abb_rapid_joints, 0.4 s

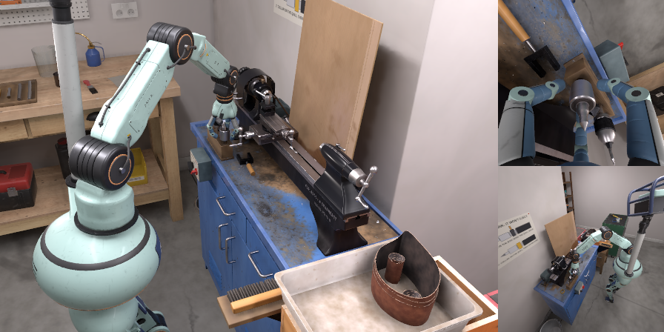R joints -40 43 81 4 44 -82, 456 417 955, 3 16 -99, -49 86 12, 56, tips 0 -36 146, 31 18 146, -32 19 146. Torso joints 312. Base. Camera -34 -1054 1755, 32 79 -52, 93 -37 0
MoveAbsJ [-39.8,43.3,81.3,3.8,44.5,-82.1], vmax, fine, tool0;
g_MoveTo 56.1;
Set_thumb [0.0,-35.7,146.1];
Set_index [30.9,18.2,146.1];
Set_middle [-31.5,18.5,146.0];
Set_torso [312.4];
Set_base [0.0,0.0,0.0];

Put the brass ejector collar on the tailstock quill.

MoveAbsJ [-40.0,40.9,81.0,3.6,47.2,-81.7], vmax, fine, tool0;
g_MoveTo 55.5;
Set_thumb [0.0,-36.4,145.9];
Set_index [31.0,17.9,146.1];
Set_middle [-30.8,18.2,147.0];
